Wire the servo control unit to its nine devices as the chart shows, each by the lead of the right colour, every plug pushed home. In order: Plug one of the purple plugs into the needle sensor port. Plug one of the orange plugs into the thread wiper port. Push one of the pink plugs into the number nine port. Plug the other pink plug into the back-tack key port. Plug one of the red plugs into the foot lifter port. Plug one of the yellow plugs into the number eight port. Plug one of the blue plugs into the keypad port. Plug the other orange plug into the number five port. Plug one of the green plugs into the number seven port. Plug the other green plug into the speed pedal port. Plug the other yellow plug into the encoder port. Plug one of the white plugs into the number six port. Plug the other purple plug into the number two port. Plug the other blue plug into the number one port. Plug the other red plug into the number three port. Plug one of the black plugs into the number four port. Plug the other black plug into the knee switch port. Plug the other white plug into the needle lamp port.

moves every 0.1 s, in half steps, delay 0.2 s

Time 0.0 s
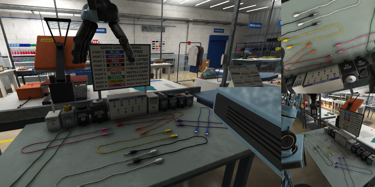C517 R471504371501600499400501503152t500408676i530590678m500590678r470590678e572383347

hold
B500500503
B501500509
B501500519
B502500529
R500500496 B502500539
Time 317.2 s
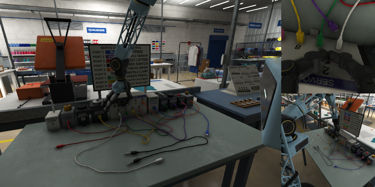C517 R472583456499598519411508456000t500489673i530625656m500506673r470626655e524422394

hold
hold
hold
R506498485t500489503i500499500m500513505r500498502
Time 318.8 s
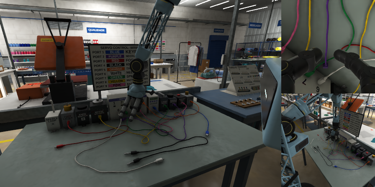C517 R496589439492600504460500408019t500478676i530622659m500520678r470624657e551419408

hold
hold
hold
R500510502
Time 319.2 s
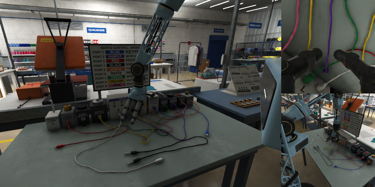C517 R495592440492600503460500408019t500478676i530622659m500520678r470624657e551422410

R500522500
R500534500
R500540502
R500542500
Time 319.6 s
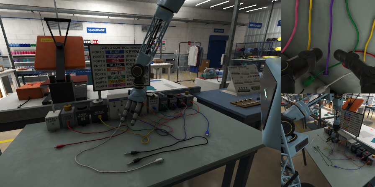C517 R496595440492600503460500409019t500478676i530622659m500520678r470624657e550423411

R500536500502498502500
R500528498
R500518500
R500508500
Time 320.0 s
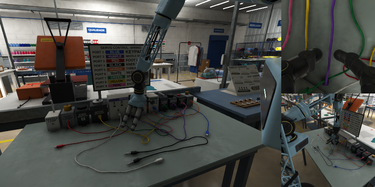C517 R496603440492600504460500408019t500478676i530622659m500520678r470624657e547431412

hold
hold
R500500500
Rt500501500i500503497m500498500
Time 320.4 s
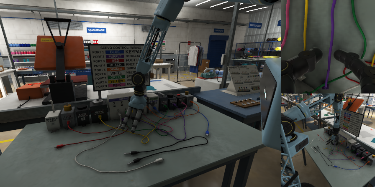C517 R496604440492600504460500408019t500478676i530622659m500520678r470624657e546431412

Rt500505500m500495500
Rm500495500
Rt500505500i500503497m500495500
Rt500505500m500495500
Rt500505500m500495500
